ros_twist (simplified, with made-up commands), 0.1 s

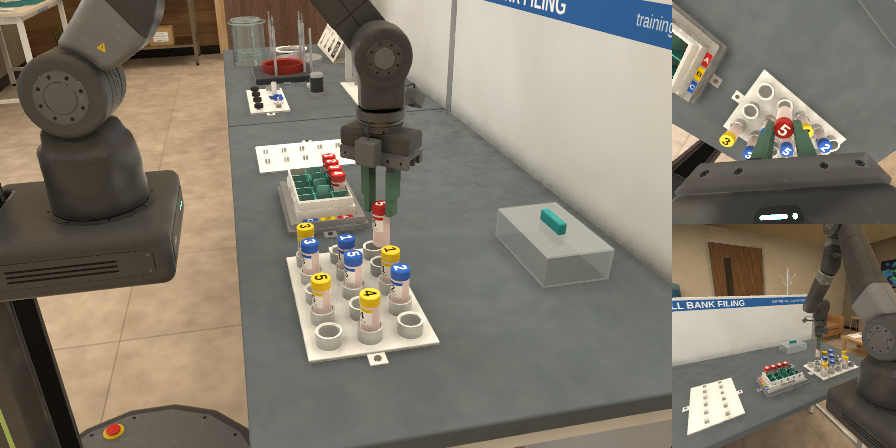R 483 -114 125, 0 0 -100, 71 -70 0, 26. Base. Camera 288 -889 502, 14 88 -46, 98 -18 -3

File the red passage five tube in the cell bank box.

twist: {linear: {x: -0.011, y: 0.109, z: 0.167}, angular: {x: 0.00, y: 0.00, z: 0.00}}
gripper: {position: 0.021}
cmd_vel: {linear: {x: 0.000, y: 0.000}, angular: {z: 0.00}}
